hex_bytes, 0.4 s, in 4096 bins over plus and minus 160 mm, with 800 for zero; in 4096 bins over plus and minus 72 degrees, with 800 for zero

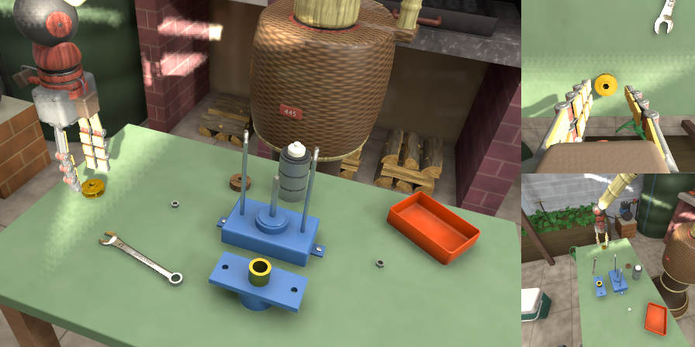R -287 495 614, 1 100 1, -31 1 -95, 55. Camera 547, 4 62 79, 100 -6 0

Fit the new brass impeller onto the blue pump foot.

818802800800800800954
